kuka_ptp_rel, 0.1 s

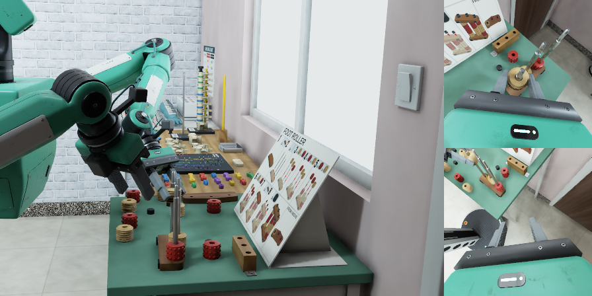R joints 128 98 -101 127 -65 82 -20, 409 -391 255, 33 46 -82, 81 -59 0, 51. L joints 116 28 -119 135 42 -46 -93, 468 -19 138, 50 -52 -69, -72 -69 0, 42. Torso joints 499. Camera 499 -1319 523, 6 98 -20, 100 -6 3

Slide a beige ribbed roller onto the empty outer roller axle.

L: PTP_REL {A1 -3.39, A2 -0.30, A3 -0.86, A4 -0.54, A5 -4.05, A6 -1.02, A7 0.93}
L: GRIP(31.8)
